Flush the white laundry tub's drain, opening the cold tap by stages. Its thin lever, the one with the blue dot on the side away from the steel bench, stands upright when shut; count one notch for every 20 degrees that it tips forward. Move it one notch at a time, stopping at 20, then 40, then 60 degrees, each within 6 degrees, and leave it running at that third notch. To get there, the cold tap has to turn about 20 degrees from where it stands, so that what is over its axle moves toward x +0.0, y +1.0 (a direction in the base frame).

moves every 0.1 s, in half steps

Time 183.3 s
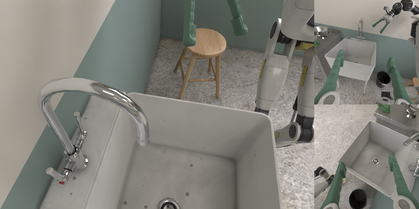C553 R535581355521575438412487455124e508534477 L662569324403524507507502600124e786603335

R500500500500500500460
R494504499500506498460
R483508496500514498460
R471512491500522496500
R461516488499530494460
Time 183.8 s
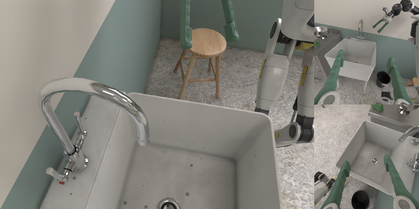C553 R530583353515575435407489466092e508534478 L662569324403524507507502600124e786603335

R454518487499536492460
R454518487499538492460
R454518487499536492472
R454516487499536492500
R454516487499538492500
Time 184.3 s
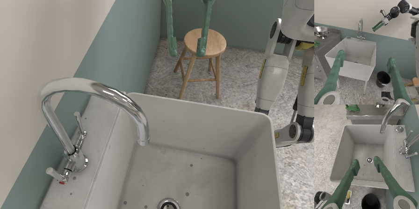C553 R517588350498574433400498500043e508533476 L662569324403524507507502600124e786603335

R454516487501538494500
R454516487501536494500
R454516487499536494500e479506468
R454516487499536492500e478506464
R454516487499536492500
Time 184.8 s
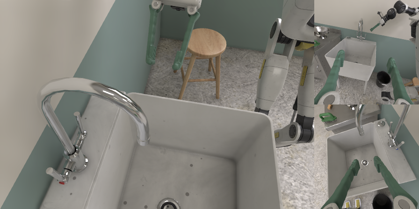C553 R504592346481575436406505534043e503533468 L662569324403524506507502600124e786603335

R454516487499536494500
R455516489499536494500
R455516489499538492500
R455518489501538492500
R455518489501536494500e478506442
